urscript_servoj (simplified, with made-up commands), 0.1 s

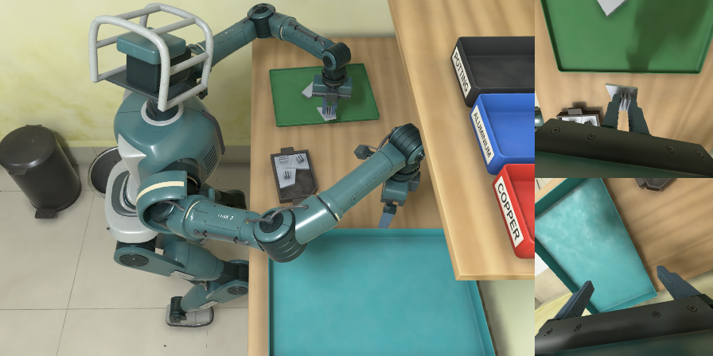R joints 124 35 -105 64 -67 107 -131, 531 -270 259, 0 0 -100, 35 94 0, 110. L joints 96 37 -84 93 95 -100 -45, 486 160 104, 0 0 -100, 98 -21 0, 16. Torso joints 253. Base. Camera 210 -811 1183, 5 56 -82, 100 -9 0
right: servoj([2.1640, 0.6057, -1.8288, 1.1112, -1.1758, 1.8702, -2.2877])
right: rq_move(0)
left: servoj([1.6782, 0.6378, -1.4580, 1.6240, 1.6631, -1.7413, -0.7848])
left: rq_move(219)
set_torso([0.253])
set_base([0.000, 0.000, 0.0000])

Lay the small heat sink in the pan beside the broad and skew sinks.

right: servoj([2.1654, 0.6046, -1.8284, 1.1095, -1.1755, 1.8715, -2.2884])
left: servoj([1.6939, 0.5843, -1.4636, 1.6639, 1.6956, -1.7333, -0.4176])
left: rq_move(255)
set_torso([0.252])
